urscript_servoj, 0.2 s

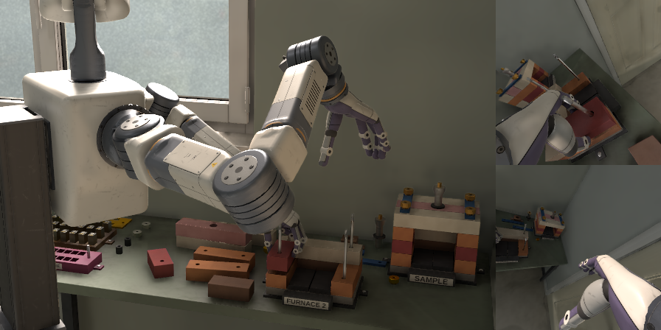R joints 110 89 -76 125 -92 88 -145, 421 -381 491, 0 0 -100, 100 0 0, 96, tips 15 -12 123, 21 106 124, 4 106 125, -13 107 122, -28 104 102. L joints 78 28 -111 91 54 -31 37, 556 26 109, -1 0 -100, -68 74 1, 48, tips 15 -15 124, 23 -78 125, 6 -78 125, -10 -42 56, -22 -41 51. Torso joints 821. Base. Camera -459 -1431 896, 50 81 -30, 85 -53 0
servoj([1.9133, 1.5605, -1.3212, 2.1780, -1.6036, 1.5294, -2.5226]) # right
rq_move(0) # right
set_thumb([0.015, -0.012, 0.123]) # right
set_index([0.021, 0.106, 0.124]) # right
set_middle([0.004, 0.106, 0.125]) # right
set_ring([-0.013, 0.107, 0.122]) # right
set_little([-0.028, 0.104, 0.102]) # right
servoj([1.3567, 0.4943, -1.9342, 1.5869, 0.9507, -0.5407, 0.6384]) # left
rq_move(129) # left
set_thumb([0.015, -0.015, 0.124]) # left
set_index([0.023, -0.078, 0.125]) # left
set_middle([0.006, -0.078, 0.125]) # left
set_ring([-0.010, -0.042, 0.056]) # left
set_little([-0.022, -0.041, 0.051]) # left
set_torso([0.821])
set_base([0.000, 0.000, 0.0000])

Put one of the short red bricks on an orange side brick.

servoj([1.9133, 1.5620, -1.3211, 2.1789, -1.6031, 1.5292, -2.5229]) # right
servoj([1.3337, 0.4876, -1.9326, 1.5666, 0.9320, -0.5285, 0.6397]) # left
rq_move(168) # left
set_thumb([0.019, -0.056, 0.110]) # left
set_index([0.022, -0.056, 0.120]) # left
set_middle([0.005, -0.056, 0.118]) # left
set_base([0.000, 0.000, -0.0002])
